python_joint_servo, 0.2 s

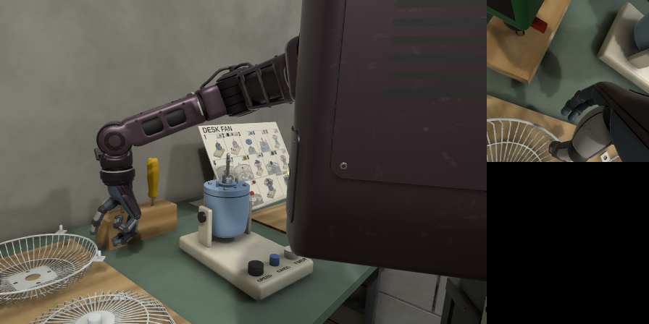R joints 80 58 -103 86 85 -70 168, 503 -309 72, 43 38 -82, -61 -55 -58, 36, tips 13 15 104, 20 64 105, 5 64 105, -8 34 55, -18 33 50. Torso joints 663. Base. Camera 112 260 363, 19 -96 -20, -98 -20 4
arm.servo_j([1.388, 1.008, -1.791, 1.504, 1.484, -1.224, 2.935])
arm.gripper.move(0.036)
arm.move_thumb(0.013, 0.015, 0.104)
arm.move_index(0.020, 0.064, 0.105)
arm.move_middle(0.005, 0.064, 0.105)
arm.move_ring(-0.008, 0.034, 0.055)
arm.move_little(-0.018, 0.033, 0.050)
torso.move(0.663)
base.move(0.000, 0.000, 0.000)

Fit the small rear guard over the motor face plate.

arm.servo_j([1.339, 0.938, -1.790, 1.423, 1.477, -1.183, 2.933])
arm.gripper.move(0.037)
arm.move_thumb(0.012, 0.015, 0.105)
arm.move_ring(-0.009, 0.034, 0.055)
